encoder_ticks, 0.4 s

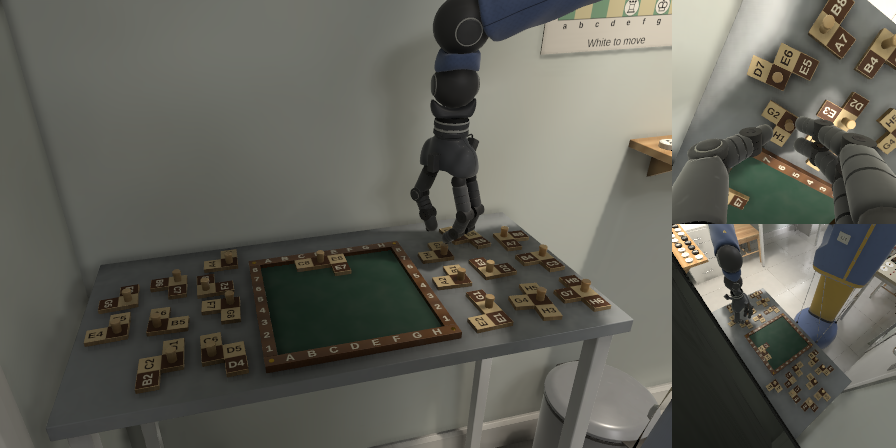R joints 114 48 -128 111 -66 7 -39, 713 -343 65, 1 1 -100, -99 -13 -1, 28, tips 0 -26 177, 15 24 178, -15 25 178. Torso joints 627. Camera 96 300 514, 75 -49 -45, -56 -83 -2
3344,2597,590,3306,1300,2133,1610,28,0,-26,177,15,24,178,-15,25,178,627

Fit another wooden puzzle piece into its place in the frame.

3334,2600,603,3304,1290,2128,1609,28,0,-26,177,15,24,178,-15,24,178,628
